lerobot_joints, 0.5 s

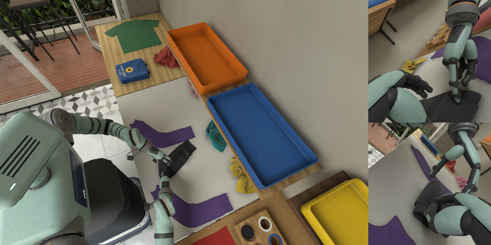R joints 42 58 -53 126 70 -50 16, 396 -80 797, 6 16 -98, 38 91 18, 0, tips 28 65 79, 24 93 102, 5 34 54. L joints 30 23 -34 129 53 -93 51, 415 8 844, 8 -24 -97, -77 60 -21, 61, tips 13 -2 105, 18 -76 105, 3 -76 106. Torso joints 194. Base. Camera 403 -276 1696, 21 46 -86, 91 -40 1
{"right_j1.pos": 42.2, "right_j2.pos": 58.1, "right_j3.pos": -52.6, "right_j4.pos": 126.0, "right_j5.pos": 69.9, "right_j6.pos": -50.5, "right_j7.pos": 15.8, "right_grip.pos": 0, "right_thumb_x.pos": 27.6, "right_thumb_y.pos": 65.2, "right_thumb_z.pos": 79.0, "right_index_x.pos": 24.4, "right_index_y.pos": 92.6, "right_index_z.pos": 102.1, "right_middle_x.pos": 4.6, "right_middle_y.pos": 33.6, "right_middle_z.pos": 53.9, "left_j1.pos": 30.2, "left_j2.pos": 22.8, "left_j3.pos": -33.5, "left_j4.pos": 129.4, "left_j5.pos": 52.7, "left_j6.pos": -92.9, "left_j7.pos": 50.8, "left_grip.pos": 76, "left_thumb_x.pos": 12.5, "left_thumb_y.pos": -2.3, "left_thumb_z.pos": 104.7, "left_index_x.pos": 18.0, "left_index_y.pos": -76.2, "left_index_z.pos": 105.5, "left_middle_x.pos": 3.0, "left_middle_y.pos": -76.0, "left_middle_z.pos": 105.6, "t1.pos": 193.9, "forward.pos": 0.0, "left.pos": 0.0, "turn_left.pos": 0.0}

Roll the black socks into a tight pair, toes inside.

{"right_j1.pos": 42.2, "right_j2.pos": 58.0, "right_j3.pos": -52.6, "right_j4.pos": 126.0, "right_j5.pos": 69.9, "right_j6.pos": -50.5, "right_j7.pos": 15.8, "right_grip.pos": 0, "right_thumb_x.pos": 27.6, "right_thumb_y.pos": 65.1, "right_thumb_z.pos": 79.0, "right_index_x.pos": 23.7, "right_index_y.pos": 92.7, "right_index_z.pos": 102.2, "right_middle_x.pos": 4.7, "right_middle_y.pos": 34.3, "right_middle_z.pos": 53.7, "left_j1.pos": 20.9, "left_j2.pos": 14.1, "left_j3.pos": -41.9, "left_j4.pos": 131.6, "left_j5.pos": 18.3, "left_j6.pos": -93.8, "left_j7.pos": 62.0, "left_grip.pos": 76, "left_thumb_x.pos": 13.2, "left_thumb_y.pos": -3.0, "left_thumb_z.pos": 104.7, "left_index_x.pos": 17.9, "left_index_y.pos": -75.7, "left_index_z.pos": 105.5, "left_middle_x.pos": 3.1, "left_middle_y.pos": -75.4, "left_middle_z.pos": 105.6, "t1.pos": 193.8, "forward.pos": 0.1, "left.pos": 0.0, "turn_left.pos": 0.0}
